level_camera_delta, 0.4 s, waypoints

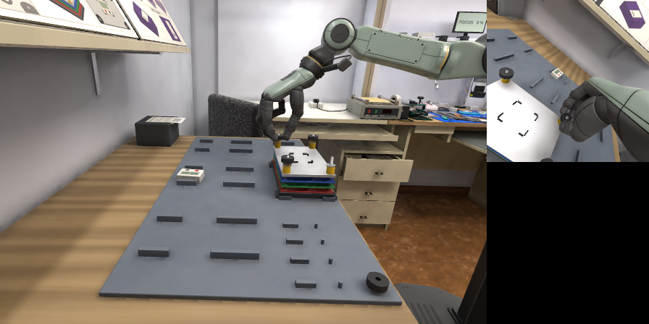R 97 183 691, 0 100 0, -100 0 -4, 13, tips 19 39 148, 32 70 149, 8 73 149, -13 51 68. Base. Camera 281, 1 36 93, 100 -3 0

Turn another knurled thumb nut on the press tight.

R500500500500512500487t510532487i496485494m499485493r500500500 B500500500
